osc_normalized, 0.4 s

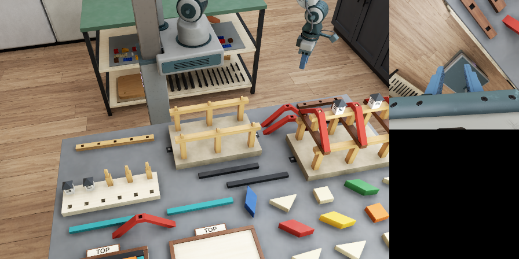R 459 -307 993, -1 0 -100, -65 -76 0, 36. Base. Camera -213 -1327 1816, 13 68 -73, 97 -23 -4

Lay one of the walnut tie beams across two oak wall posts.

[0.216, -0.496, -0.222, -0.010, -0.005, 0.743, 0.35, 0.000, 0.000, 0.000]
